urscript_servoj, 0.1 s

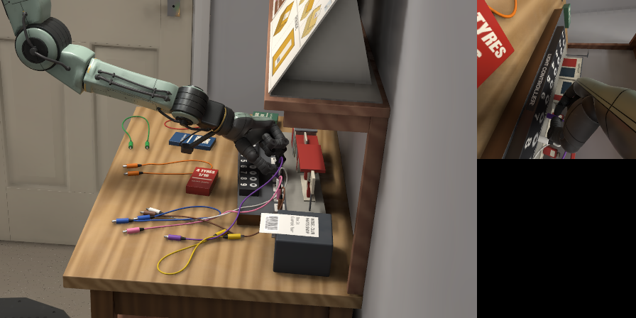R joints 15 11 67 47 -26 -121, 718 -122 59, 64 -48 -59, 60 80 0, 0, tips 23 41 130, 25 64 131, 8 54 76, -13 52 68. Torso joints 794. Camera 402 -1720 866, 12 89 -44, 99 -11 5
servoj([0.2674, 0.1957, 1.1711, 0.8229, -0.4582, -2.1122])
rq_move(255)
set_thumb([0.023, 0.041, 0.130])
set_index([0.025, 0.064, 0.131])
set_middle([0.008, 0.054, 0.076])
set_ring([-0.013, 0.052, 0.068])
set_torso([0.794])

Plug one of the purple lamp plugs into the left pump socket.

servoj([0.2655, 0.1961, 1.1695, 0.8231, -0.4558, -2.1118])
rq_move(254)
set_thumb([0.025, 0.058, 0.121])
set_index([0.029, 0.048, 0.120])
set_middle([0.008, 0.053, 0.078])
set_ring([-0.013, 0.051, 0.070])
